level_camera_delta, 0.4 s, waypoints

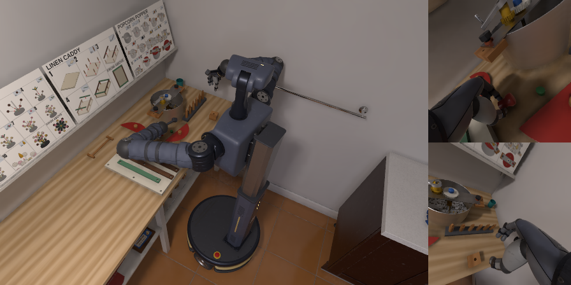R 59 967 1307, 0 100 -1, -43 0 90, 45, tips 15 17 124, 24 77 125, 6 77 125, -10 40 66, -21 39 59. L -271 1219 1114, 2 99 12, 66 8 -75, 6, tips 15 -32 124, 15 -61 125, 7 -45 63, -10 -43 56, -22 -42 51. Base. Camera 2090, 5 75 66, 100 -7 0

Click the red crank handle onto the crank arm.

R500500500500500500501t500500500i500500500m500500500r500500500l500500500 L488502492500521499494t502480493i503518493m500500500r500501500l501500500 B500500500
